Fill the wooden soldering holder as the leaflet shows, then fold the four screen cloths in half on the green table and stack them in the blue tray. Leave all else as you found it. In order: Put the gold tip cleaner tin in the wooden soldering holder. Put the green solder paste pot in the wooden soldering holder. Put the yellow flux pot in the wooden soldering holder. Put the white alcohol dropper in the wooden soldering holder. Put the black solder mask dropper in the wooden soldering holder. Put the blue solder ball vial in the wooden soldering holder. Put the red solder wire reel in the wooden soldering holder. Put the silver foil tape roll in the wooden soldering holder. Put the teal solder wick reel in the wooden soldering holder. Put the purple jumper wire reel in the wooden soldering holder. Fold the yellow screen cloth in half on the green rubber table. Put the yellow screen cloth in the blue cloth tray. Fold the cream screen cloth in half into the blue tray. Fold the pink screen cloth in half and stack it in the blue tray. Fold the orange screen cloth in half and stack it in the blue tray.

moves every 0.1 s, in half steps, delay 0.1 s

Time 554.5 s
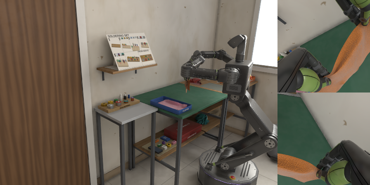C518 R609626784500600500402500521000t515537625i522551626m504551627r487547622l472549610e703583813 L610631744500600500591500458000t515463626i520448626m504448627r487453622l472451609e595594667

B499520580
B499520580
B499519581
B499519578
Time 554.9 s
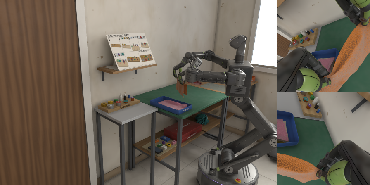C518 R585625750500600500400500497000t515537625i522551626m504551627r487547622l472549610e668583801 L595631712500600500598500481000t515463626i520448626m504448627r487453622l472451609e599594633

B500518574
B500517569
B500516564
B499514557
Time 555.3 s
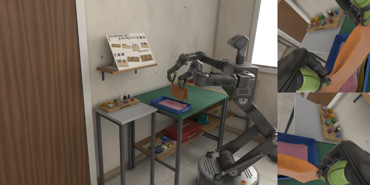C518 R570626716500600500403500476000t515537625i522551626m504551627r487547622l472549610e641583784 L589631681500600500600500502000t515463626i520448626m504448627r487453622l472451609e609594605

B500512550
B500510542
B500508533
B500506524
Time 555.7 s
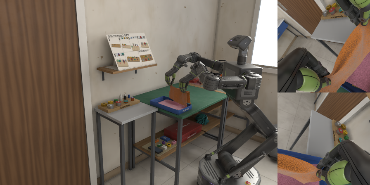C518 R565625693500600500407500462000t516538625i522551626m504550626r487547622l472549610e627583771 L588631660500600500599500516000t515463626i520448626m504448627r487453622l472451609e618594589

B500504514
hold
hold
hold
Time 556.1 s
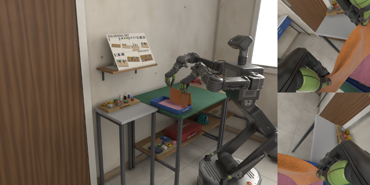C518 R565625690500600500408500461000t516538625i522551626m504550626r487547622l472549610e625583768 L589631658500600500598500517000t515463626i520448626m504448627r487453622l472451609e620594586

hold
hold
hold
hold
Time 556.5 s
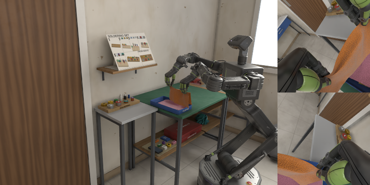C518 R565626690500600500408500461000t516538625i522551626m504550626r487547622l472549610e625583768 L588631658500600500598500517000t515463626i520448626m504448627r487453622l472451609e620594586

hold
hold
hold
hold
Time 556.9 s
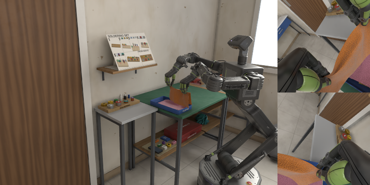C518 R565626690500600500408500461000t516538625i522551626m504550626r487547622l472549610e625583768 L588631658500600500598500517000t515463626i520448626m504448627r487453622l472451609e620594586

hold
hold
hold
hold
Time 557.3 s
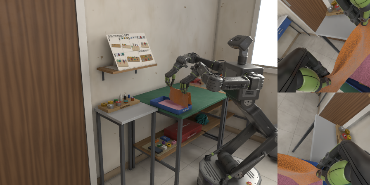C518 R565625690500600500408500461000t516538625i522551626m504550626r487547622l472549610e625583768 L588631658500600500598500517000t515463626i520448626m504448627r487453622l472451609e620594586

hold
R500498498 L500498500
R490498503500498500500 L492500503500498500500
R479500508500496500500 L481502510500496500500e496488516
R465502512500494500500 L470506517500494500500e496476522
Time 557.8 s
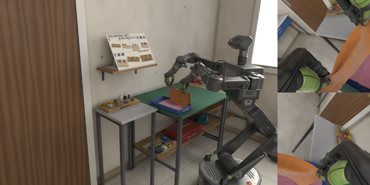C518 R562626691500600500409500460000t516538625i522551626m504550626r487547622l472549610e624583768 L586632659500600500598500519000t515463626i520448626m504448627r487453622l472451609e620593588

R454502515500492500500 L461506522502492500500e495482528
R450502517500492502500 L457506524502490500500
R452502517500492502500 L459506524500490500500
R452500517500490502500 L459504524500492502500
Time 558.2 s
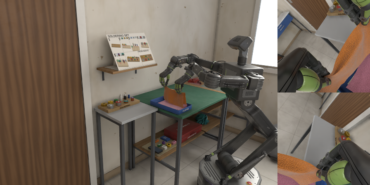C518 R550627696500600500412500453000t516538625i522551626m504550626r487547622l472549610e622586765 L576634665501600500597500526000t515463626i520448626m504448627r487453622l472451609e618591596

R454502517500492500500 L460508522500492502500
R459506512500494500500 L464510516500494502500
R465510506502494500500 L471514511502494500500
R476518499 L481520504
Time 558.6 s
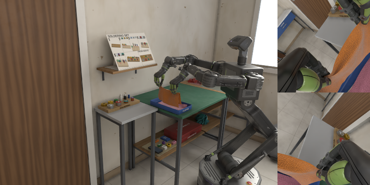C518 R541629699501600500414501449000t516538625i522551626m504550626r487547622l472549610e619588762 L568637669501600500595499531000t515463626i520448626m504448627r487453622l472451609e617593603

R486520495500500502500 L490524497
R495518493 L494520495500500502500
R496512496 L496512496
L500506498
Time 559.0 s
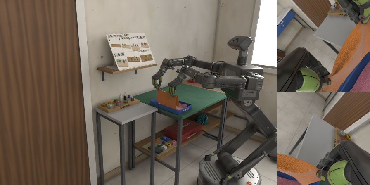C518 R539633698500600500414500449000t516538625i522551626m504550626r487547622l472549610e618590760 L566641669500600500595500531000t515463626i520448626m504448627r487453622l472451609e617595603

R502500498
hold
hold
hold
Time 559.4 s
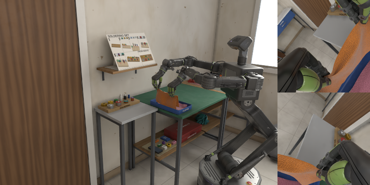C518 R539633698500600500414500449000t516538625i522551626m504550626r487547622l472549610e618590760 L566642669500600500595500531000t515463626i520448626m504448627r487453622l472451609e617596603

hold
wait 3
R502502498e496498498 L502502498
R500510498e494498495 L502508498
R498516498 L500512498
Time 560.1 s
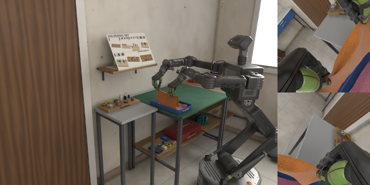C518 R539634697500600500414500449000t516538625i522551626m504550626r487547622l472549610e618589760 L566642669500600500595500531000t515463626i520448626m504448627r487453622l472451609e617595603

R500524500 L500520498
R504518502 L502516502
R508518505 L508516505500502502500
R515514512 L515514510500502504500
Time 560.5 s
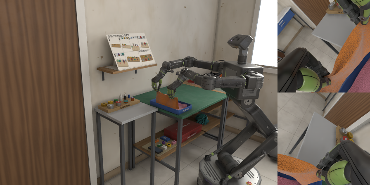C518 R539640699500600500414500449000t516538625i522551626m504550626r487547622l472549610e618592761 L567647670499600500595501530000t515463626i520448626m504448627r487453622l472451609e617597604

R522510516500500502500 L521514514498500504500
R524510519 L524512519498500504500
R524512519 L524512519500500504500
R524514519498500500500 L522512518499500506500
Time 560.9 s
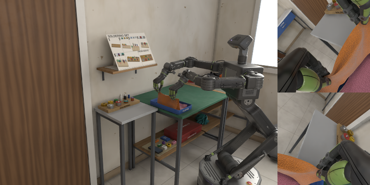C518 R543642703499600500414499449000t516538625i522551626m504550626r487547622l472549610e622593766 L571650673497600499595503530000t515463626i520448626m504448627r487453622l472451609e617599606

R524516519498500502500 L520512516497500506500
R522516518 L520514516497500506500
R522518516500500502500 L522516516499500506500
R522520516498500504500 L522516516499500506500
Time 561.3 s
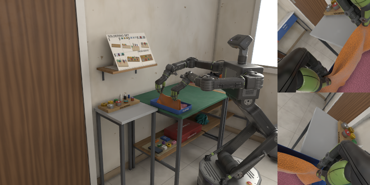C518 R548646707498600499414497449000t516538625i522551626m504550626r487547622l472549610e626595772 L575653677492600497595508530000t515463626i520448626m504448627r487453622l472451609e617602610

R522520516498500504500 L520514516499500506500
R522520516498500504500 L520514516497500506500
R522520516 L520514516497500506500
R522520516498500502500 L522514516499500506500e504526521
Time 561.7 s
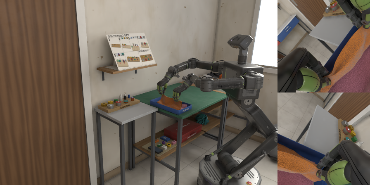C518 R552651711495600497414494449000t516538625i522551626m504550626r487547622l472549610e631597776 L579657681488599496595513530000t515463626i520448626m504448627r487453622l472451609e617604614

R522520518498500504500 L523516514499500506500e504528519
R522520516 L520516516497500508500e506524521
R522520516500500502500 L520514516497500508500e508528523
R520520516498500504500 L520514516499500506500e508532519
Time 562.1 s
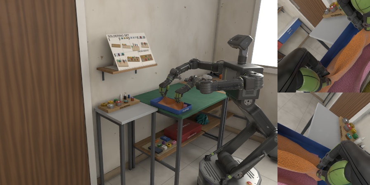C518 R556656715493600496414492450000t516538625i522551626m504550626r487547622l472549610e636599781 L583661685483598494594518530000t515463626i520448626m504448627r487453622l472451609e618610618

R522522516 L520516516499500506500e508530519
R522520516500500504500 L520514516497500506500e510530519
R520518518500500504500 L521514514497500506500e514538522
R520518516498500502500 L521512514499500506500e514536522
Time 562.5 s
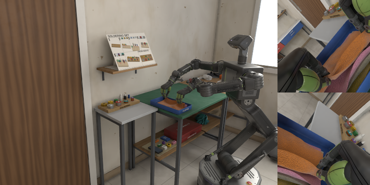C518 R560661719490599495414489450000t516538625i522551626m504550626r487547622l472549610e641601784 L587664689479598493593522529000t515463626i520448626m504448627r487453622l472451609e621617622

R519514514 L517510512499500506500e510524517
R515510508 L513506509499500506500e508518515
R510504505 L510504505e509518511
hold
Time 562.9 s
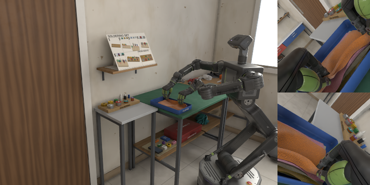C518 R563664722490599494414488450000t516538625i522551626m504550626r487547622l472549610e644602786 L589666691475597492592526529000t515463626i520448626m504448627r487453622l472451609e623622625

hold
hold
hold
R504496498 L502496500500500498500
R506494501502500498500 L504496500500500496500
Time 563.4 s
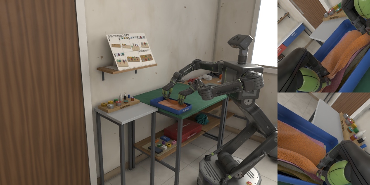C518 R563664722490599494414488450000t516538625i522551626m504550626r487547622l472549610e644601786 L589666691476597492592525529000t515463626i520448626m504448627r487453622l472451609e623622625

R506492503504500496500 L504494502501500494500
R506492503505500494500 L506494503503500492500
R508494501505500494500 L506494505503500492500
R508494503505500494500 L506494503503500492500
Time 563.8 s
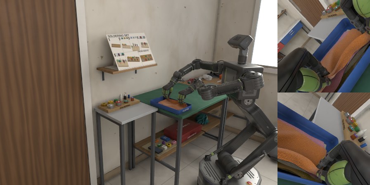C518 R564663723494600497414493450000t516538625i522551626m504550626r487547622l472549610e644601786 L590666692481598494593520530000t515463626i520448626m504448627r487453622l472451609e623622625

R506494501502500496500 L506494503503500492500
R504494500500500496500
L502496500500500498500
L502496500
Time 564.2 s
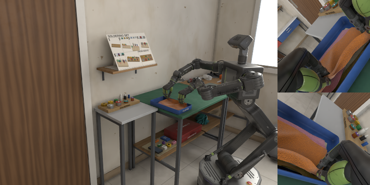C518 R565663723497600498414496449000t516538625i522551626m504550626r487547622l472549610e644600786 L591665693485599495594516530000t515463626i520448626m504448627r487453622l472451609e623622625

hold
hold
R500490496502500500500 L502492496502500500500
R499482494 L500484496502500498500
R495472491502502500500 L497476494503500494500e492482495
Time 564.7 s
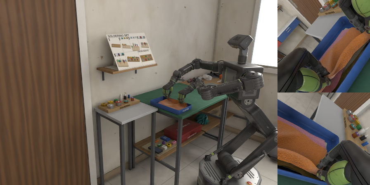C518 R565662723497600499414496449000t516538625i522551626m504550626r487547622l472549610e643600786 L591664693486599495594515530000t515463626i520448626m504448627r487453622l472451609e623622625

R495468491502502498500 L497474494503500492500e490476495
R493464491 L497472494503500494500e490474495
R493464491500502498500 L497472494503500494500e492474497
R495466489500502498500 L497472494503500494500e492472495
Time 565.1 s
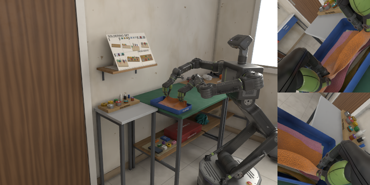C518 R563655721498600499413498450000t516538625i522551626m504550626r487547622l472549610e641598784 L590659692490599497595510530000t515463626i520448626m504448627r487453622l472451609e621616623

R495466489502502498500 L497470494503500492500e492472495
R495466491502502498500 L499470494503500492500e492470497
R497464494 L500470496501500494500e494470499
R498462496 L502470498500500496500e494462499
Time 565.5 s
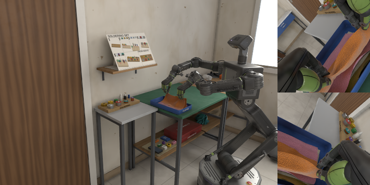C518 R562648720499600500412499452000t516538625i522551626m504550626r487547622l472549610e639596783 L589653691496600499595504530000t515463626i520448626m504448627r487453622l472451609e619610622

R502462496 L504468500e494456501
R504464498e500486500 L506468501500500498500e496456504
R504464500 L508468503e498454504
R502464500 L508466503502500498500e497452506
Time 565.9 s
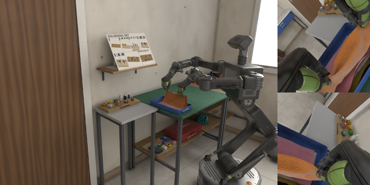C518 R562640720499600500412499452000t516538625i522551626m504550626r487547622l472549610e640593783 L590646692498600499595502530000t515463626i520448626m504448627r487453622l472451609e618600622

R504466500 L508468503e501456506
R504462498 L506466503500500498500e503454510
R504464500e498488498 L506468503500500498500e503456506
R504472500 L508476503e503468506
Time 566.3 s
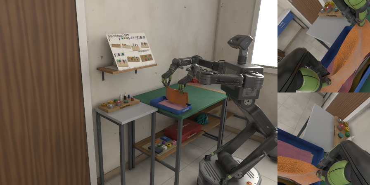C518 R562634720499600500412499452000t516538625i522551626m504550626r487547622l472549610e640591783 L590640692499600500595501530000t515463626i520448626m504448627r487453622l472451609e618591623

R502476498500500500500 L506480501e503470506
R504492498 L502492498500500498500
hold
hold
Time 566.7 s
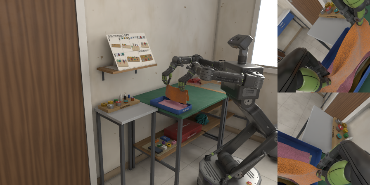C518 R562630720500600500412500452000t516538625i522551626m504550626r487547622l472549610e640590783 L591637693500600500595500530000t515463626i520448626m504448627r487453622l472451609e619587623

hold
hold
hold
hold
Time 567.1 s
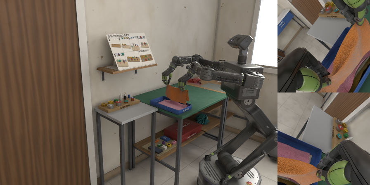C518 R562630720500600500412500452000t516538625i522551626m504550626r487547622l472549610e640590783 L591637693500600500595500530000t515463626i520448626m504448627r487453622l472451609e619587623

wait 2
R502504498 L504502498
R504510500 L506508501
R506516501 L506514503
R504520500 L504516500502498502500
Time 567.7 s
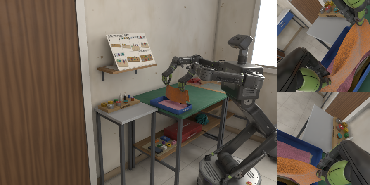C518 R563632721500600500412500452000t516538625i522551626m504550626r487547622l472549610e640591783 L592639693500600500595500530000t515463626i520448626m504448627r487453622l472451609e619588624

R502522498 L502516498
R498520496500502498500 L499518494500500500500
R491518489 L491516487
R484518482502502498500 L484516482500500498500
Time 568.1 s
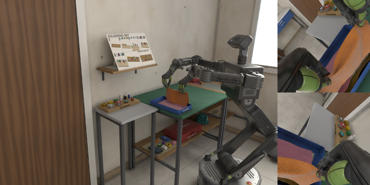C518 R562638720501600500412501452000t516538625i522551626m504550626r487547622l472549610e639592783 L591644693500600500595500531000t515463626i520448626m504448627r487453622l472451609e618591623

R480516478 L482516480
R480516480502502498500 L482516478
R482518480 L484516478502500498500
R484520480502502498500 L484516480
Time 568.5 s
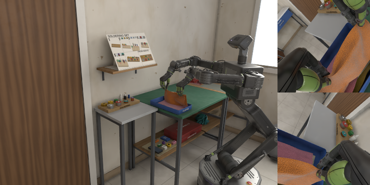C518 R557642716502600501412503453000t516538625i522551626m504550626r487547622l472549610e633593778 L586648688501600501595499531000t515463626i520448626m504448627r487453622l472451609e617593619

R486522482502502498500 L484518480
R486524484 L484522482500500498500
R486526484500500498500 L486522482
R486526482502502498500e489508489 L486520482e499530488
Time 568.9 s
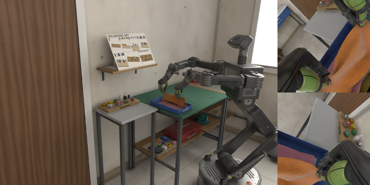C518 R553648712504600502411505454000t516538625i522551626m504550626r487547622l472549610e629595775 L583653685503600501595497531000t515463626i520448626m504448627r487453622l472451609e617596616

R486526482502502498500e476506477 L486522482500502498500e499532486
R486526482e478506478 L486524482
R486526482500502498500 L486522482
R488526485502502498500 L486520482502500498500
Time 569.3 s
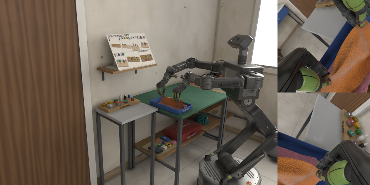C518 R550654709506600503411507455000t516538625i522551626m504550626r487547622l472549610e625596770 L579658681504600501595496530000t515463626i520448626m504448627r487453622l472451609e617601613

R488526485502502498500 L486522482e501526488
R488526483 L486522482e503538488
R486526482500500498500 L486522482500502498500
R486526484502500498500 L486522482
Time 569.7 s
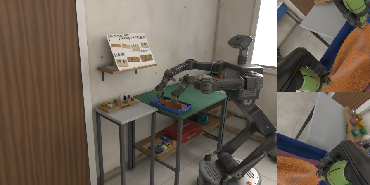C518 R546660706508600504411509456000t516538625i522551626m504550626r487547622l472549610e621599765 L575663678505600502595494529000t515463626i520448626m504448627r487453622l472451609e617607610

R488524485502502498500 L486520484
R489518487 L488516485
R491512489 L491510487
R495506491500500500500 L495506491500500498500
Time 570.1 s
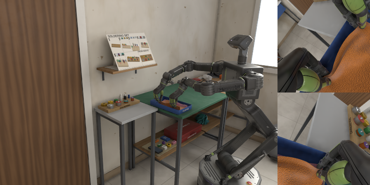C518 R543665703509599505410510457000t516538625i522551626m504550626r487547622l472549610e618601761 L572667675506600502595494529000t515463626i520448626m504448627r487453622l472451609e618609608

hold
L502498498502500500500
hold
hold
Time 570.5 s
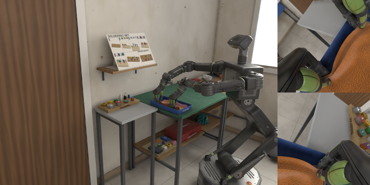C518 R543665703509599505410510457000t516538625i522551626m504550626r487547622l472549610e618601760 L572668675506600503595493529000t515463626i520448626m504448627r487453622l472451609e618609607

hold
Ri498490496r500501500 L500496498498500502500t502477491i500513495
R502496498498500502500t501513495i498495498m500498498r500504500l500504500 L498496498498500504500t502483494i501507497m500503497r500496500l499497500
R500494496498500504500t500502498i499504499m500507499r500510501l500510500 L498494496498500504500t501496497i501496500m500495498r500492500l499490501
R500494496497500506500t500493499i499509499m500512500r500513501l500514500 L500494496499500506500t500505499i500489500m500489500r500489500l500488500
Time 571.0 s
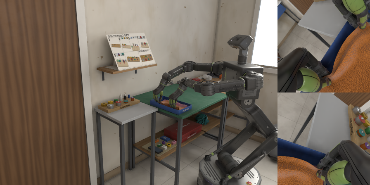C518 R543665702508600504410509457000t515539624i521553626m504552626r487551622l472553610e618601761 L571667674505600501596495529001t515463625i521449626m504446626r487449622l472447609e618609608

R500494496t500491500i500512499m500511499r501508499l500512500 L500494496499500508500t500506499i499492499m500490500r501492499l500489500
R498494496498500504500i500509500m500507500r500507499 L500494496497500508500t500507500i500488499r500492500l501494499
R499490494497498508500t500497501i500504501 L498492496497500510500t500503500i500495500m500498500l501496500
R501488494497500508500 L498488496497500512500
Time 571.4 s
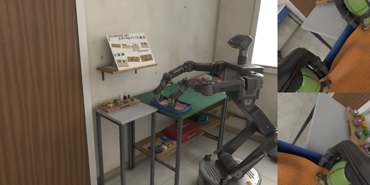C518 R542664702505600502410505457018t515531624i521563625m504563625r488561621l472565610e619602762 L571667674500600500596501529017t515469624i521437625m504437626r488439621l472436609e618608607

R501486494497500508500i500499500 L497486494497500514500m500501500
R499486494495500510500 L495486491497500514500r500499500
R498486496497500508500m500499500 L495486491497500512500
R498484496498500504500 L493484491497500510500
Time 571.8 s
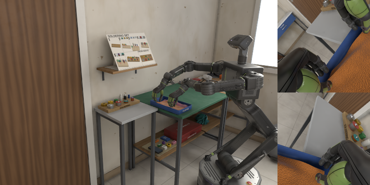C518 R541662701498600499410498457018t515530625i521563625m504563625r487563621l472565610e620601763 L569664673490599497595511529017t515469625i521437626m504437626r487437621l473435609e617607607

R497480494 L493482491
R499476494 L495478491
R501472494 L497472494500500496500
R502468498502500498500 L498466496503500494500
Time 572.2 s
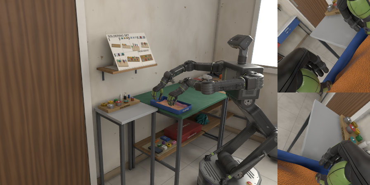C518 R540658700498600498410497456017t515530625i521563625m504562625r487563621l472565610e619600763 L567661671487599496595513529017t515469625i521437626m504437626r487437621l473435609e617605606

R502466500502500496500 L500464498503500490500e498478500
R502464498502500496500 L504466500503500488500e498476504
R502470500502500496500 L506472503503500488500
R504478500502500496500 L506480501503500490500
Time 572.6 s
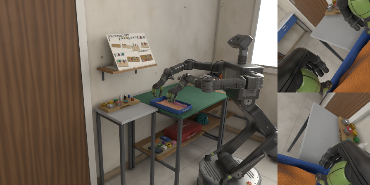C518 R541651700500600500410500456017t515530625i521563625m504562625r487563621l472565610e619596763 L567653671496600498596505529017t515469625i521437626m504437626r487437621l473435609e617601605

R502488498 L504486500
R502494498
hold
hold
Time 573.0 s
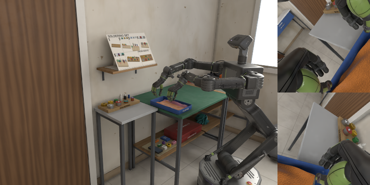C518 R541650700501600501410502456017t515530625i521563625m504562625r487563621l472565610e619596762 L568652672498600499596502529017t515469625i521437626m504437626r487437621l473435609e617600606

R506492501t500489500i500512500m500512500r500510500l501510500 L505494494t500511500i500489500m500489500r500489500l500490500
R512488501500502500500t500477500i500523500m500524500r500524500l499522500 L509490493t500523500i500478500m500479500r500479500l499478500
R518482504t500468499i500532500m500529500r500533500l500526498 L513484489502502498500t500532500i500469500m500474501r500471500l499472497
R522480504t500468498i500527500m500531500r501526501l500523494 L515480488t500531498i500468498m500471500r501473501l499476494
R522478504500502500500t500480498i500516499r500516499l501515494 L516478486500502500500t500521498m500477499r500481500l501485494
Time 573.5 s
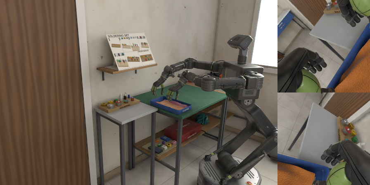C518 R543647701501600501410501457073t515503625i521592626m504590626r487592622l471591609e621594765 L569649670499600500596501528071t515497625i521409626m504413627r487410622l472408608e617599603

R522478504t500490498i500508498m500511499r500510499l501508496 L518480486500502500500r500490499l500490495
R522478504500502502500i500505498r500507499l500507496 L517480488500504498500r500494499l500495498
R521480506 L515480488
R521480506500502500500i500502500 L515478488500502498500
